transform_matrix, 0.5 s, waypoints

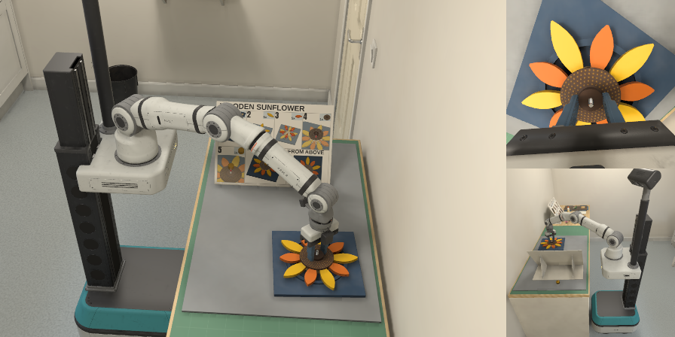R 691 -380 55, 0 0 -100, 79 62 0, 40. Base. Camera 550 -1638 1339, -4 79 -61, 100 6 1
matrix: -0.619 0.786 0.004 0.691 0.786 0.619 0.001 -0.380 -0.001 0.004 -1.000 0.055; gripper: 0.040
base: 0.000 0.000 0.000

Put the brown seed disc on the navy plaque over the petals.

matrix: -0.609 0.793 0.002 0.690 0.793 0.609 0.008 -0.380 0.006 0.006 -1.000 0.054; gripper: 0.052
base: 0.000 0.000 -0.001
